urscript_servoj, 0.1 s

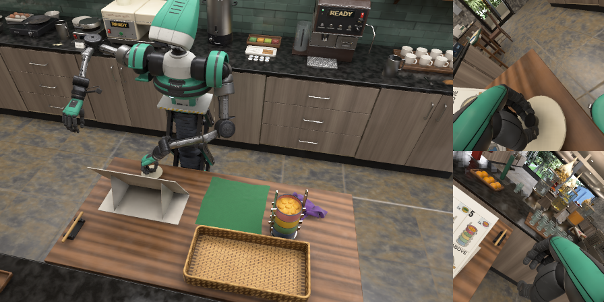R joints 67 111 -70 130 70 -40 34, 401 -402 1137, 18 0 -98, 98 -1 18, 29, tips 15 25 124, 21 69 125, 4 69 125, -12 69 121, -28 71 110. L joints 28 15 -62 90 51 -60 -37, 330 -106 840, 1 1 -100, 0 100 1, 17, tips 15 -31 124, 21 -64 125, 3 -62 126, -13 -57 121, -28 -59 109. Torso joints 386. Base. Camera 1458 530 2103, -73 -14 -67, -20 98 1
servoj([1.1747, 1.9300, -1.2300, 2.2747, 1.2191, -0.7004, 0.5996]) # right
rq_move(179) # right
set_thumb([0.015, 0.025, 0.124]) # right
set_index([0.021, 0.069, 0.125]) # right
set_middle([0.004, 0.069, 0.125]) # right
set_ring([-0.012, 0.069, 0.121]) # right
set_little([-0.028, 0.071, 0.110]) # right
servoj([0.4857, 0.2547, -1.0809, 1.5625, 0.8911, -1.0385, -0.6499]) # left
rq_move(210) # left
set_thumb([0.015, -0.031, 0.124]) # left
set_index([0.021, -0.064, 0.125]) # left
set_middle([0.003, -0.062, 0.126]) # left
set_ring([-0.013, -0.057, 0.121]) # left
set_little([-0.028, -0.059, 0.109]) # left
set_torso([0.386])
set_base([0.000, 0.000, 0.0000])

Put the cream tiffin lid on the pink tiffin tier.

set_thumb([0.015, 0.024, 0.124]) # right
set_ring([-0.012, 0.070, 0.121]) # right
servoj([0.5151, 0.2709, -1.0617, 1.6627, 0.8913, -1.1203, -0.5811]) # left
rq_move(250) # left
set_thumb([0.018, -0.062, 0.110]) # left
set_index([0.020, -0.045, 0.118]) # left
set_middle([0.004, -0.052, 0.121]) # left
set_little([-0.028, -0.060, 0.109]) # left
